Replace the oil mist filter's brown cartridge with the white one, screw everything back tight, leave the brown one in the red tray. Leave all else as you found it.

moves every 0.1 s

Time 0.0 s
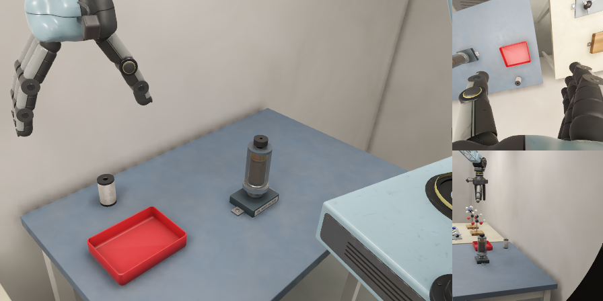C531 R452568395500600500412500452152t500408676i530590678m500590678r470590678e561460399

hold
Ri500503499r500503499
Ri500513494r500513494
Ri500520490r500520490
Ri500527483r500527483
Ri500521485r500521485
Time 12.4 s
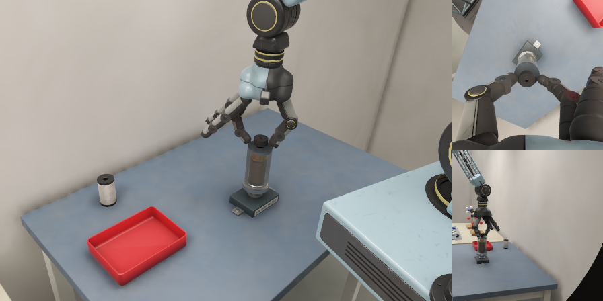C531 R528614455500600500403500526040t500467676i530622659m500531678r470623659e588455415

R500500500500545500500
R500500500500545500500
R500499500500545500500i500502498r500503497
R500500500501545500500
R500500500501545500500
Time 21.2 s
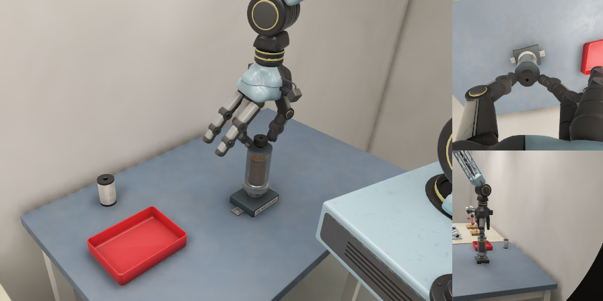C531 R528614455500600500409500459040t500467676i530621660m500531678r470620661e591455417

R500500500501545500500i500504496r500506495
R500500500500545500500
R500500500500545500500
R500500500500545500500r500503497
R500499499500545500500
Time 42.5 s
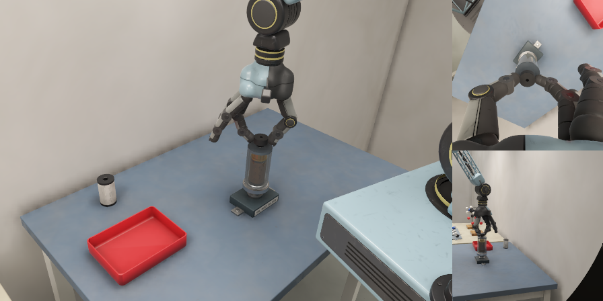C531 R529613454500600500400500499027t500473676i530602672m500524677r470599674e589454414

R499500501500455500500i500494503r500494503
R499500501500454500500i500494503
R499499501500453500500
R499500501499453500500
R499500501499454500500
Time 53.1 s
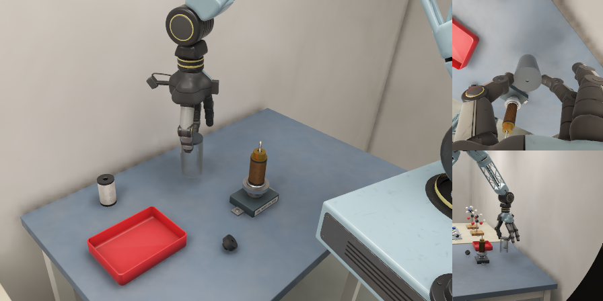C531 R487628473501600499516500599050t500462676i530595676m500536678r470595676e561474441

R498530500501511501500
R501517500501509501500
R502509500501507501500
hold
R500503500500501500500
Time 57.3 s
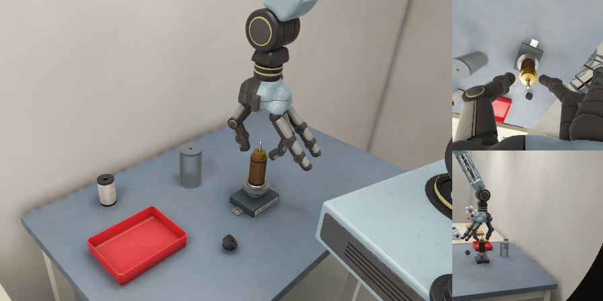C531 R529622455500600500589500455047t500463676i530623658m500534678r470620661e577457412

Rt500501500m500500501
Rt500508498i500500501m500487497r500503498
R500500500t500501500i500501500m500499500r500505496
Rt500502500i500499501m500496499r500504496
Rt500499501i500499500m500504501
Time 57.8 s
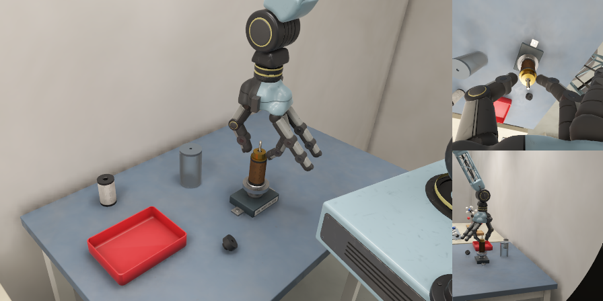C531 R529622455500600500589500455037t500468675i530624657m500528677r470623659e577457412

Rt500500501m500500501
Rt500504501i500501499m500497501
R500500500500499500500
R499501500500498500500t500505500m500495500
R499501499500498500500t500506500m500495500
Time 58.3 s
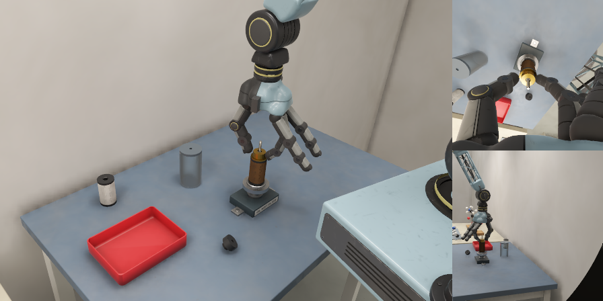C531 R529622455500600500590500457031t500471676i530625656m500525678r470620661e577457412

R499500499500498500500t500506500m500499500
Rt500505500m500500499
R499501500500498500500t500502500
R500501500500495500500t500507498i500497503m500486496r500503497
R500500500500479500500t500514495i500495504m500474491r500499500
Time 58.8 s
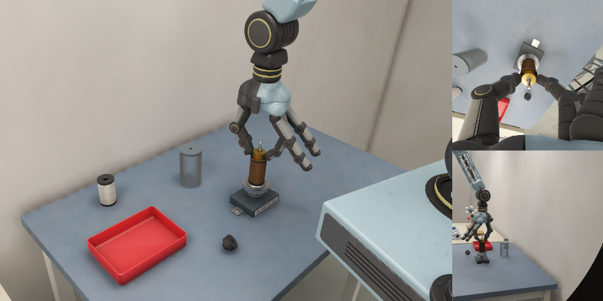C531 R528622455500600500592500461026t500476676i530624657m500525678r470620661e577457412

R500500500500462500500t500520491i500493506m500466485r500496503
R500500500500453500500i500492506m500467486r500495504e509500512
R499500500499451500500i500492506r500496503
R500500501499451500500i500492506r500497502
R500500501500451501500i500492505
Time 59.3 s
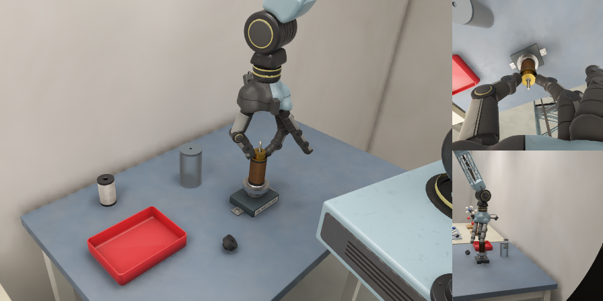C531 R528622454501600500592499539023t500477675i530613666m500523677r470609669e580457417

R499500501500451501500i500492505r500499500
R499500501499451501500t500520492i500492505
R499499501499451501500i500492505r500502499
R499499501499451501500i500492504
R499500501499451501500i500492504m500469487e512503513
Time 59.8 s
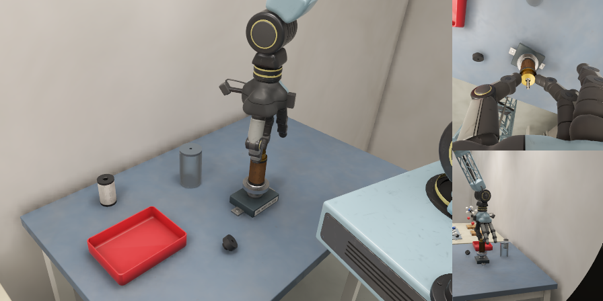C531 R529622454500600500528500596023t500477676i530601673m500523677r470605672e584457422

R498500501500451500500
R498499501500451501500
R498499501499451501500
R498500501499450500500e513504517
R498500501499449500500
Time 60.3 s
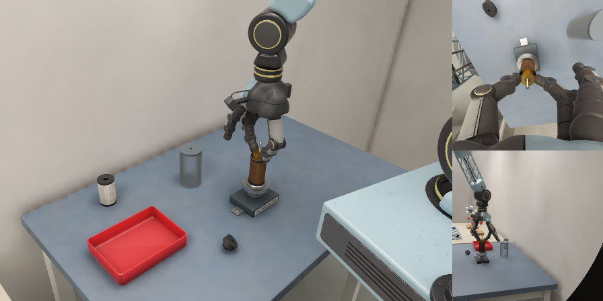C531 R529622454500600501442500581023t500476676i530595676m500522677r470607671e590459428

R498499501499449500500
R498499500499449500500
R498500500500449500500
R498499500500449501500e516507521
R499499500499448500500
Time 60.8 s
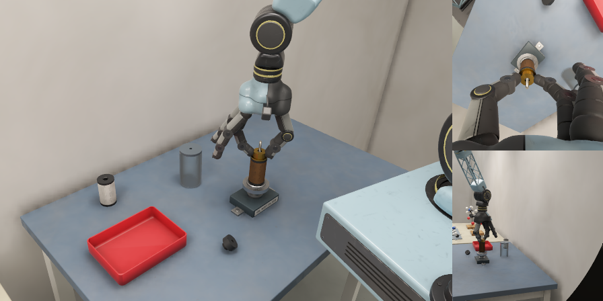C531 R529622454500600501400500502023t500475676i530595676m500521677r470607671e597461437

R499500501499447500500
R498499500500447500500
R498499500500447500500
R498499500500447500500e521516528
R498499500499447500500
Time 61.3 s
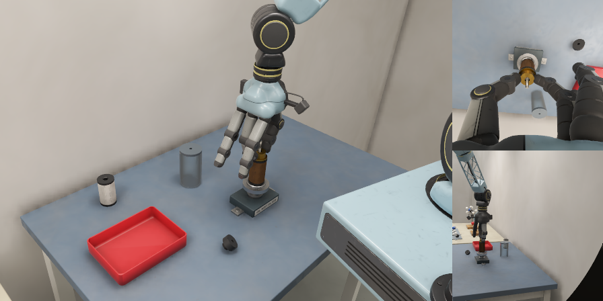C531 R529622454500600500441500419023t500475676i530595676m500521677r470607671e607468450

R498499500499448501500t500522491i500499500m500472488
R498499500500449501500
R498499500500449501500
R498499500500449500500
R498499500500451500500e517526528
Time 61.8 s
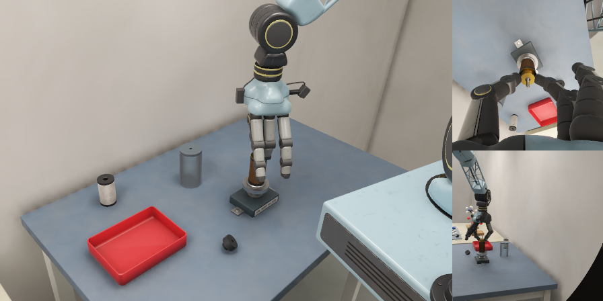C531 R529622455500600499531500405023t500476676i530594676m500522678r470607671e617479464

R498499500500465500500m500470487
hold
R498500500501497500500
hold
hold
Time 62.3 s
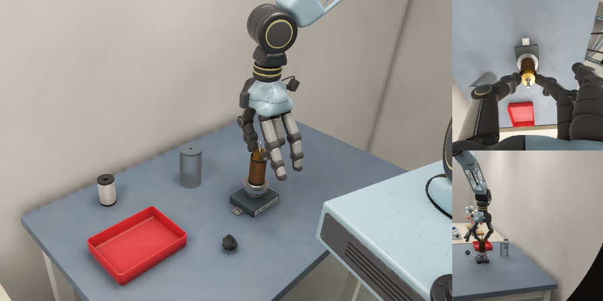C531 R529622455501600500559500419023t500477676i530594676m500523678r470607671e620484470

R500500500500500500500
hold
hold
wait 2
R499500500500501501500t500511496m500484494r500501500
R498499500500502501500t500499500m500499500
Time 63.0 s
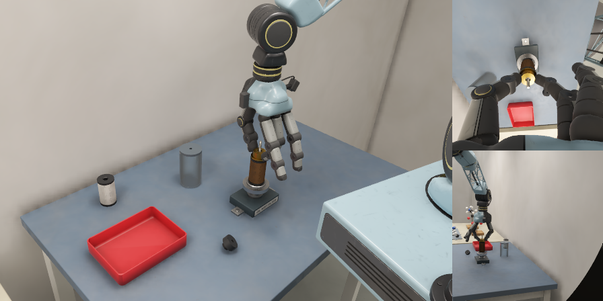C531 R529622455501600499559499419023t500477676i530594676m500523678r470607671e620484470

R498499500501502501500m500501500
R499500499501505500500t500499500r500500501
R500500499500521500500t500499500r500498501
R500500500500539500500t500498500i500502499m500499500r500501500
R500500500500549500500t500494500i500504498m500503500r500502499
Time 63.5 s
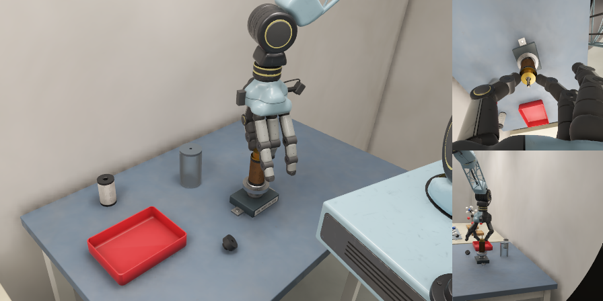C531 R528622455500600500523500403028t500474676i530595676m500526679r470604673e615476462

R500500499500551500500t500494500i500516491m500504499r500507496e482477472
R500500500500551500500i500520489r500511492
R501499500500551500500t500498500i500517490m500501500r500515489
R500499500500552500500i500512492e481482473
R500499500500553500500i500510492
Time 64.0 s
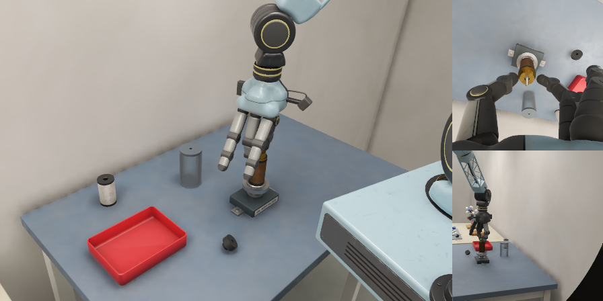C531 R528622454500600500443500418037t500469676i530617664m500529678r470618663e607468450

R500500501500553499500r500505496
R500500500500553499500i500505496r500505496e482488476
R500500500500554500500
R501499500501553500500
R501499500501552500500r500502498
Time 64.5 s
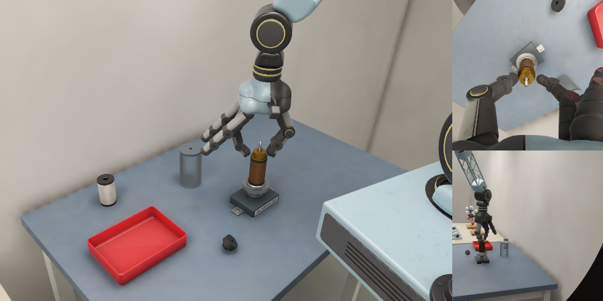C531 R528622455500600500400500502036t500469676i530625657m500529678r470623659e597461437

R500500499500551500500e487494484
R500500500500551500500
R500500500500551500500
R500500499500551500500r500503497
R500500500500550500500
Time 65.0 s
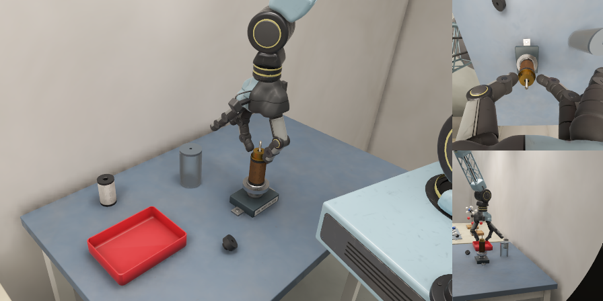C531 R528622454500600500442500582036t500469676i530625657m500529678r470623659e590459428

R501499501500550500500
R500500500500549499500e491498490
R500500499500549499500
R500500500501549500500
R500499500501549500500
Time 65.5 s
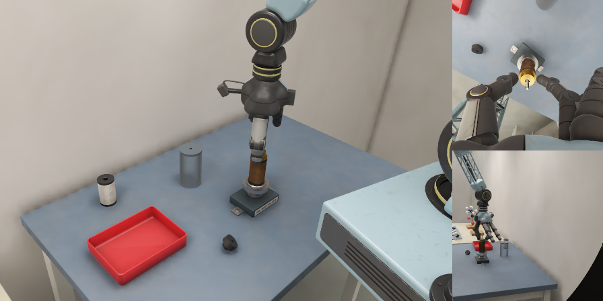C531 R528622455500600500537500593036t500469676i530625657m500529678r470622659e584457421

R500500500500548500500
R500500500500548500500
R500500500500549500500
R500499499501549499500e493499493
R500500500500549499500
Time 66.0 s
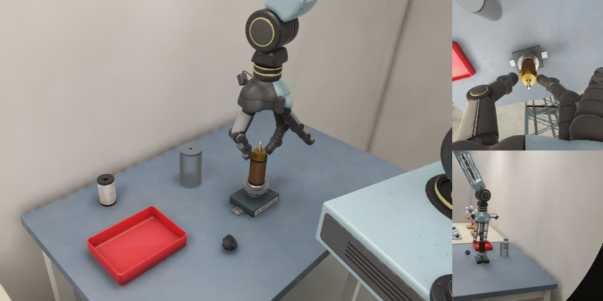C531 R528622454500600500592500538036t500469676i530625657m500529678r470622659e581457417

R500500501500549500500
R500500500501549500500
R500500500501548500500
R500500500500535500500
R501500500500516500500
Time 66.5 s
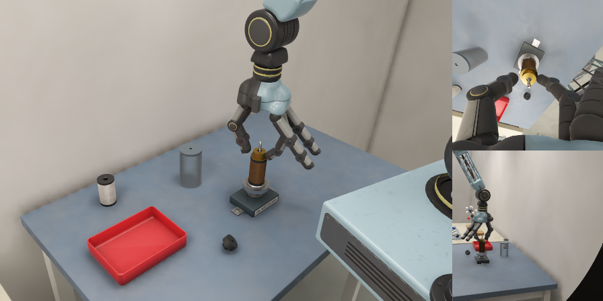C531 R528622455500600500591500458036t500469676i530625657m500529678r470622659e577457413

hold
hold
Rt500501500m500499500r500502498
R500500501500498500500t500505500m500495500
R500499500m500495500
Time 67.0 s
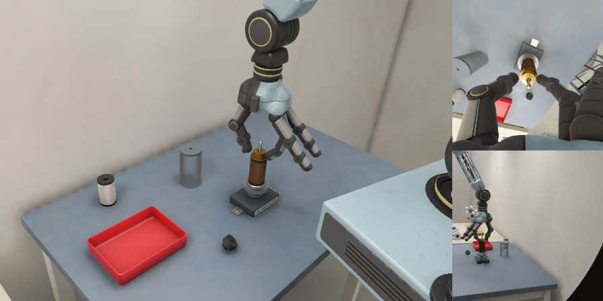C531 R528622455500600500590500456034t500470676i530625657m500527678r470622660e577457412

R500499500500498500500t500505500m500495500r500503497
R501499500500498500500t500505500m500500499
R501500500500495500500t500505500m500500499
R500500500500479500500t500502500
R500500500500462500500t500504498i500499501m500491498r500503497
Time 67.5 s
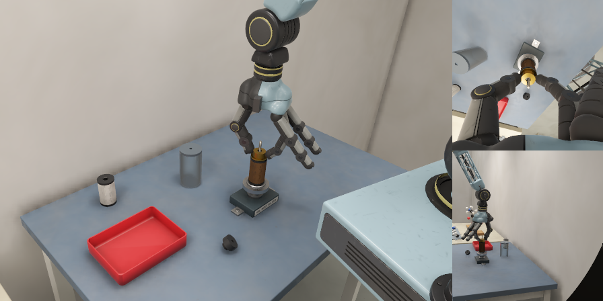C531 R528622455500600500595500469027t500476676i530625657m500526678r470621660e578456413

R500500500500453500500t500508497i500495504m500484496r500499501
R500500500499451500500t500511496i500491507m500480494r500495504
R500500500499451500500t500511496i500492506r500493506
R500500500500451500500t500512496i500492506r500492506e510501511
R500499500500451500500i500492505r500493505
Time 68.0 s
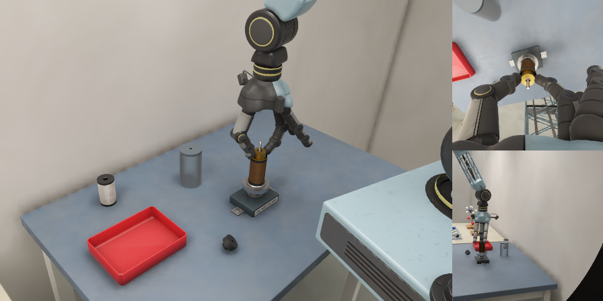C531 R528622455500600500585500553024t500476676i530615665m500523678r470613667e582457418

R500499500500451500500i500492505
R500500500499451501500i500492505r500499501
R500500501499451501500i500492505
R500500501500451500500i500492505
R500500501500451500500i500491504m500483494
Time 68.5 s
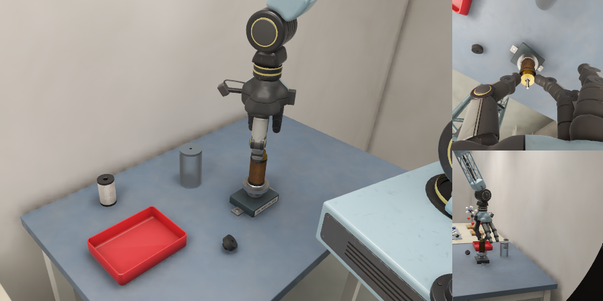C531 R528621455500600500511500599024t500475676i530602673m500523678r470608670e586457423

R500500501500451500500
R500500501499451500500i500495502e513503515
R500500501499450500500
R500500502499449500500
R499500501500449501500
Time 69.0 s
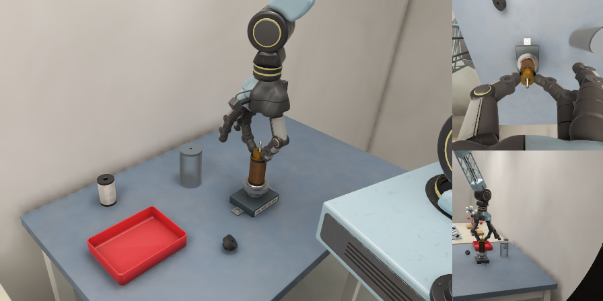C531 R529621454501600500429500570024t500475676i530595676m500522678r470608670e592459429

R499500501500449501500
R500500502500449500500e515506519
R499500502500449500500
R499500502499448500500
R499500502499447500500
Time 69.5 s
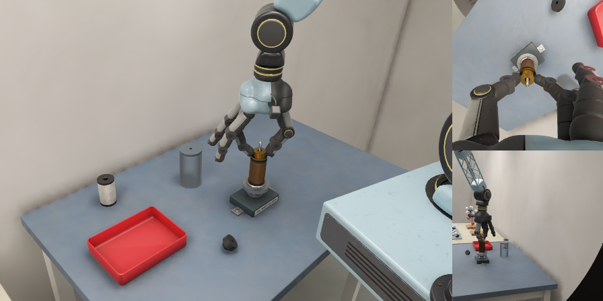C531 R529621454500600500401500484024t500475676i530595676m500522678r470608670e599462438

R499500502500447500500
R499500501500447501500e519513526
R498500501500446501500
R498500502500446500500
R498500501500447500500
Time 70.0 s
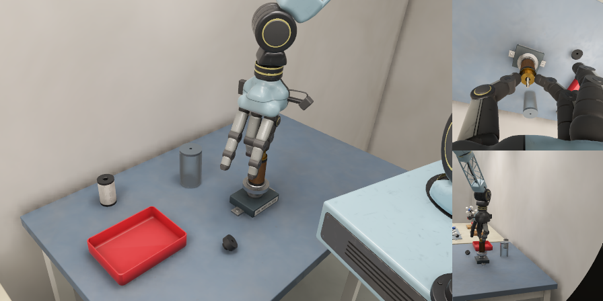C531 R529621455500600500458500409024t500475676i530595676m500523678r470608670e609469451

R498500501500448500500e521523531
R498500501500448500500
R498500501500449500500
R498500500500452500500
R498500500500467501500
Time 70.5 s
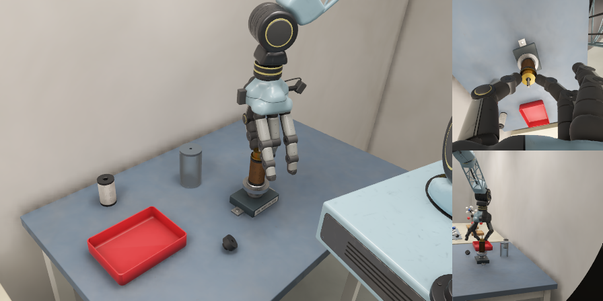C531 R529621455500600500547500412024t500477676i530595676m500524678r470608670e619480466

R498500500500486500500
hold
hold
R500500500500500500500
hold
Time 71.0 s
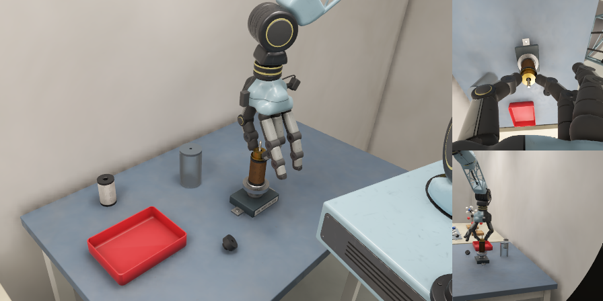C531 R529621455500600500558500419024t500477676i530595676m500525678r470608670e620482468

hold
hold
R500500500500500500500
hold
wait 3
R499500500500502500500t500506498m500490497
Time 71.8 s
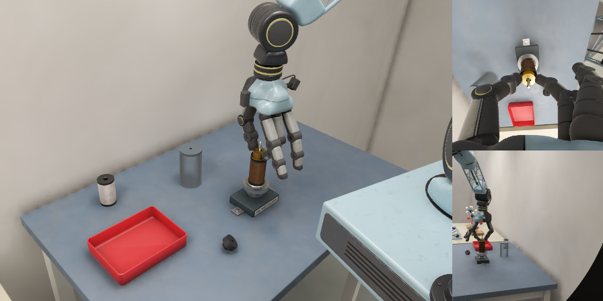C531 R529621455500600500559500419024t500477676i530595676m500525678r470608670e620483468

R498500499500503500500t500501500m500499500
R498500499500504500500t500499500m500501500
R499500499500506500500
R500500499500521500500t500499500
R500500500500539500500t500498500m500500499
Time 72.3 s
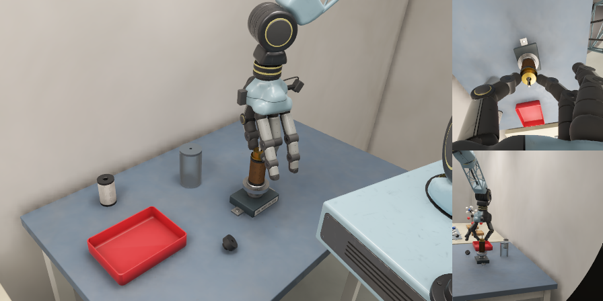C531 R528621455500600500540500408028t500476676i530595676m500527678r470608670e619480466

R500500500500549500500t500495500m500504500
R500500500500551500500t500494500i500514493m500505500r500508494e482478473
R500500500500552500500i500517491m500503500
R500500499500553500500i500517490m500499500r500509493
R500500499500553500500i500516489r500510492
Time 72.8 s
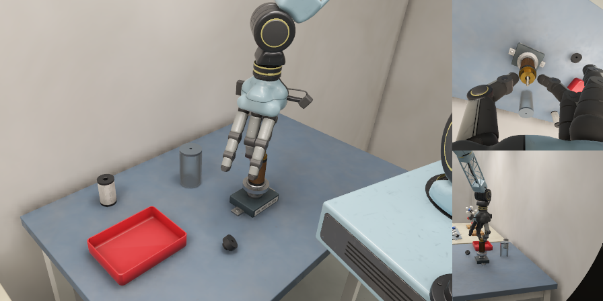C531 R528621455500600500448500414037t500470676i530613666m500530678r470617663e608469451

R501499500500553500500i500513490r500508493
R500499500500554500500i500509493e483488476
R500500500500554500500r500502498
R500500500500553499500i500502498r500505496
R500499500500552499500
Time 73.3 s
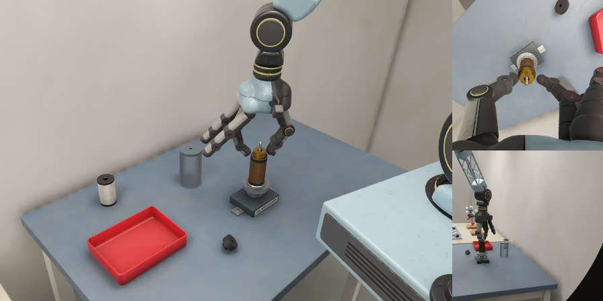C531 R528621455500600500400500495036t500469676i530624658m500529678r470623658e599462438

R500500499500551500500r500503497
R501500500500551500500
R500500500500551500500e488495485
R500500500501550500500
R500500500501549500500
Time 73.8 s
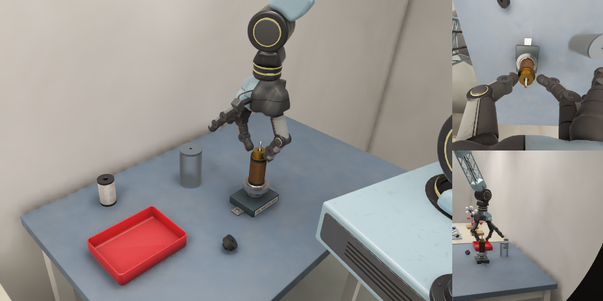C531 R528621455500600500436500577036t500469676i530624657m500529678r470625657e591459429

R500499499500549500500
R500500499500549500500
R500500500500549499500e492498491
R500500500500548499500
R500500500500549500500
